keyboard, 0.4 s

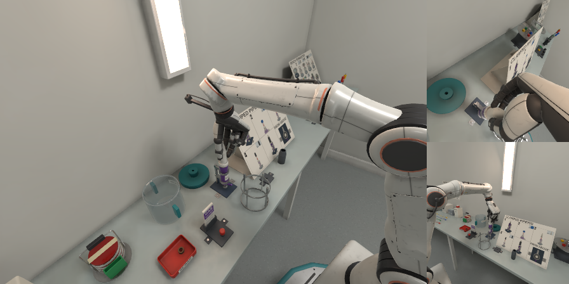R -4 492 570, -19 94 -27, 51 33 79, 22, tips 21 44 176, 34 86 177, 9 88 178, -14 61 79, -31 60 72. Base. Camera 702, -5 60 79, 100 9 0

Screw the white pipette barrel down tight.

> e49 x15 thumb 0 -2 1 middle 0 1 0
